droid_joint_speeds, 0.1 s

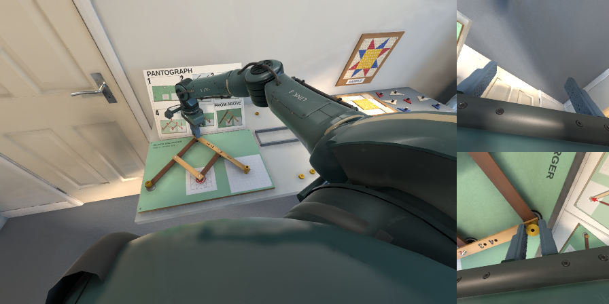R joints 87 21 -113 48 -76 71 -70, 610 -225 55, 0 0 -100, 100 9 0, 20. L joints 125 69 -105 100 -75 105 -149, 415 379 329, 0 0 -100, 0 100 0, 110. Torso joints 449. Base. Head -35 49. Camera 93 -44 534, 54 -37 -75, -57 -82 0

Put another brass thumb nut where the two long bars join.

[0.01, -0.03, -0.06, -0.04, 0.06, 0.00, 2.08, 1.00, 0.00, 0.00, 0.00, 0.00, 0.00, 0.00, 0.00, 0.00, 0.000, 0.000, 0.000, 0.00, 0.00, 0.00]
